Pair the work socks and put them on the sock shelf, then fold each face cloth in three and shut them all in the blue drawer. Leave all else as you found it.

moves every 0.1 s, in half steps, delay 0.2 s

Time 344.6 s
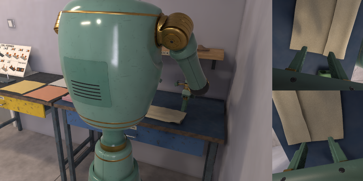C521 R574643530484598486542519589047e572580468 L524644555512596474459481411048e454561546

R504496517 L510496516518502505500
hold
R498498502
hold
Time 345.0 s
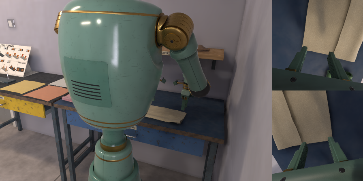C521 R575642535491600497543507590047e572581465 L527643559507599490457494410048e460558545

hold
hold
R500500498 L500500500
L502500500
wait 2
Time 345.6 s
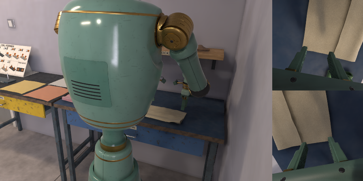C521 R575643535491600497543507590047e572581465 L527643559507599490457494410048e460558545

hold
R500512502505498497500 L502510500504500501500
R501522506507498495500 L504520503508500501500
R503526507507500497500 L504524503508500501500
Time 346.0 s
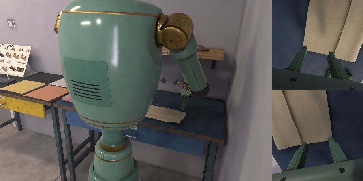C521 R575643535491600497543507590047e572581465 L527643559507599490457494410048e460558544

R503526507507500497500 L501526504508500501500
R499522504 L502522502
R500516500 L500516500
R502512498 L500514498
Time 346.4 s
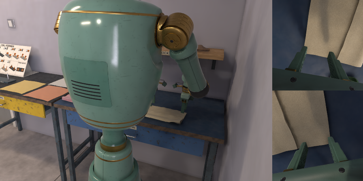C521 R576648537494600502542501591047e571582465 L528649560506600496457499410048e464560541

R502512498 L498514500
R500508500 L500508500
hold
hold
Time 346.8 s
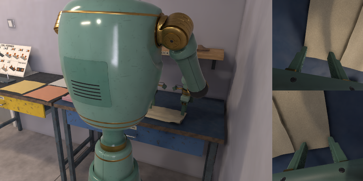C521 R576652537494600502542501591047e570582465 L528652560506600496457499410048e466562538

hold
R500502498 L498500500
R500504498 L500504500
R498504500 L500506500
R498506500 L500504498
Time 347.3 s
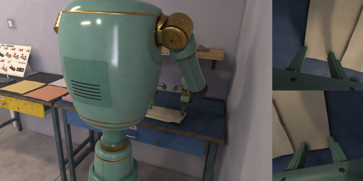C521 R576652537494600502542501591047e570582465 L528653560506600496457499410048e466562538

R500506500 L500504500
R498504500 L500506500
R498506500 L500506500
hold
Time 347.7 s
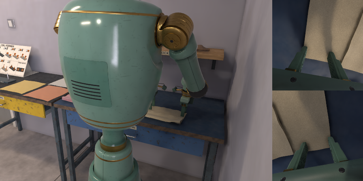C521 R576654537494600502542501591047e570582466 L528654560506600496457499410048e467562536

hold
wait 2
R498506500
R498506500502500500495 L500506500500500500495
hold
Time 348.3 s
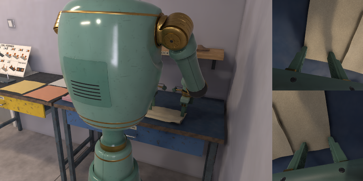C521 R576654537494600502542501591047e569582466 L528654560506600496457499410048e468562536

R500506500500500500495 L498504500500500500495
hold
R500506500500500500496 L500504500500500500496
L500506500
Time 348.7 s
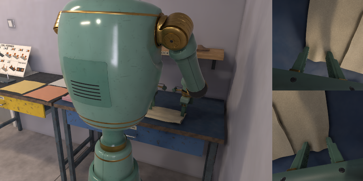C521 R576654536495600502542500591039e569582466 L528654560506600496457499410039e468562536

hold
hold
R500506500500500500495 L498504500500500500495
hold
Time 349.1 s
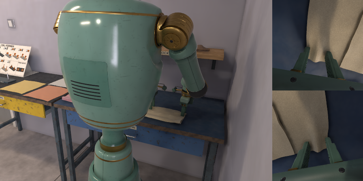C521 R576654537495600502542500591035e569582466 L528654560506600496457499410036e468562535

R500506500502500500495 L500506500500500500495
hold
R500504500500500500496 L500504500500500500496
R500506500
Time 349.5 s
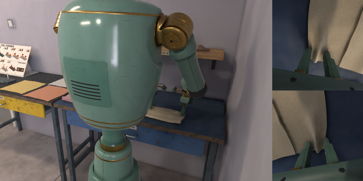C521 R576654537495600502542500591027e569582466 L528654560506600496457499410027e468562535

hold
hold
R500506500500500502495 L500506500500500498495
hold
